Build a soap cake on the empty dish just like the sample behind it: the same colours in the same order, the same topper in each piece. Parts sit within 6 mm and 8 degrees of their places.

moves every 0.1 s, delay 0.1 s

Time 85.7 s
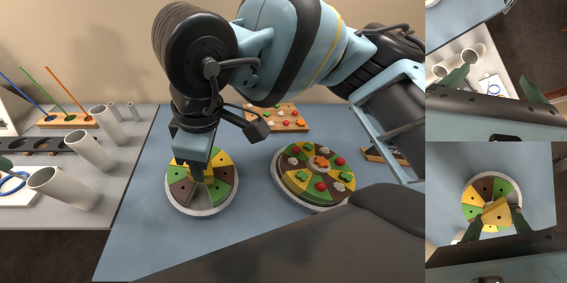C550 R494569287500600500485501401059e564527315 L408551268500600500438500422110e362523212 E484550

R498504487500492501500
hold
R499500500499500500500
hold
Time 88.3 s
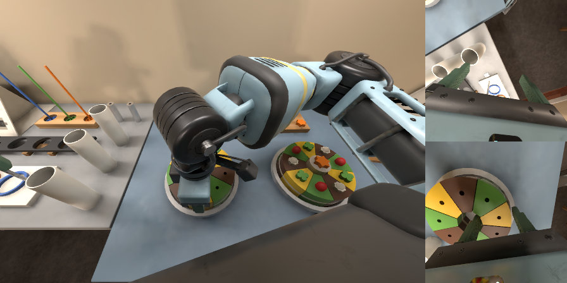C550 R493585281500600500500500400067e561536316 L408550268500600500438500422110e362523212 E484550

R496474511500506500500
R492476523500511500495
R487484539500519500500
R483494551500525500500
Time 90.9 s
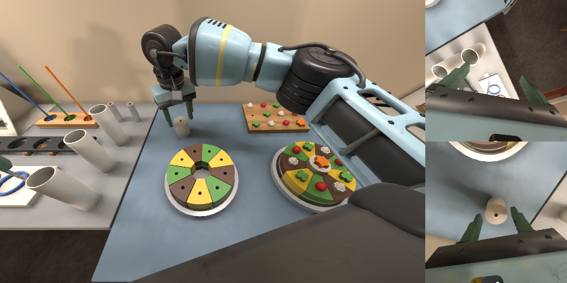C550 R473582340500600500415500447062e545534314 L408551268500600500438500422110e362523212 E484550

hold
hold
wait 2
R500491500
R501478498
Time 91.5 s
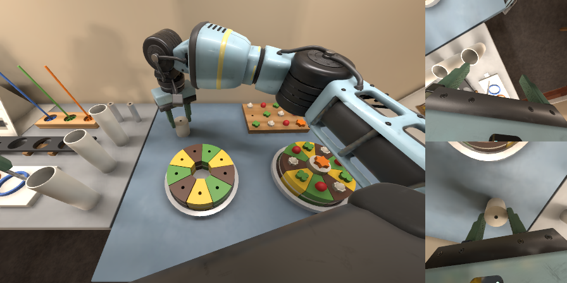C550 R473583340500600500415500447047e545535314 L408550268500600500438500422110e362523212 E484550

R504462489
R510454477
R517459462e524475500
R522470450
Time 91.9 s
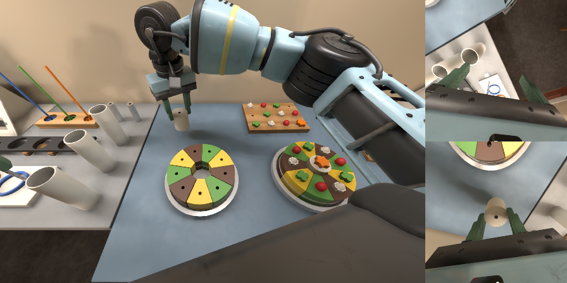C550 R475570335500600500415500447047e548528314 L408551268500600500438500422110e362523212 E484550

R524485444499500500500
R525496442
R524505444
R523510448e519499500
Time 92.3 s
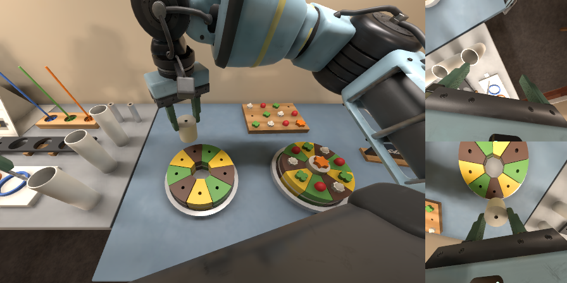C550 R485562313500600501415501447047e560523314 L408551268500600500438500422110e362523212 E484550

R517511460
R511508475
R504505488
R501502496
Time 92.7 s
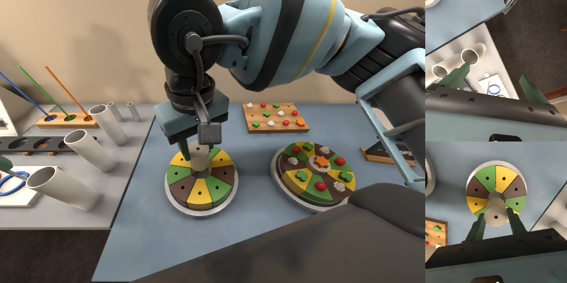C550 R492566296500600501415501447047e566523314 L408551268500600500438500422110e362523212 E484550

hold
R500500500
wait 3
R500501500
R500503499
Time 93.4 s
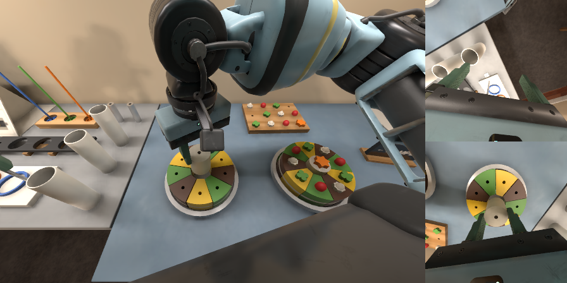C550 R493566295500600500415500447047e566523314 L408551268500600500438500422110e362523212 E484550

R500505498
R500505499
R500505499
R500505500
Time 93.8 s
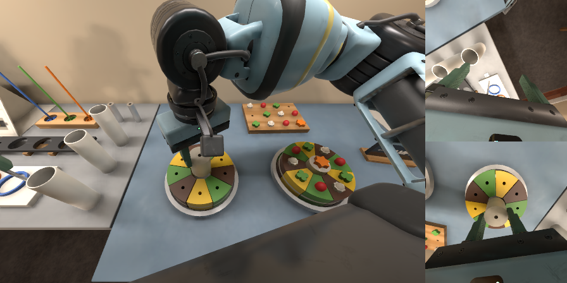C550 R493569295500600500415501447047e566524315 L408551268500600500438500422110e362523212 E484550

R500505500
R500503500
hold
hold
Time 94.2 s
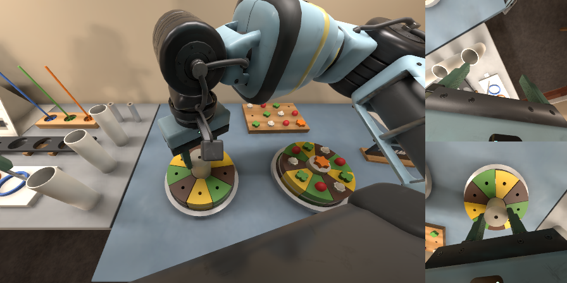C550 R493570295500600500415500447047e566525315 L408551268500600500438500422110e362523212 E484550

R500511500
R500521500
R500522500
R500517500500500501500
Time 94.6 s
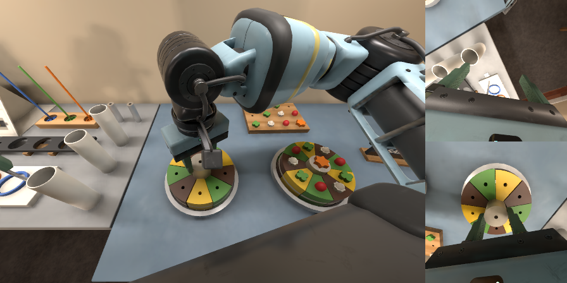C550 R493576295501600500415501447047e566528315 L408551268500600500438500422110e362523212 E484550

R500512500
R501507500
R500503500
hold
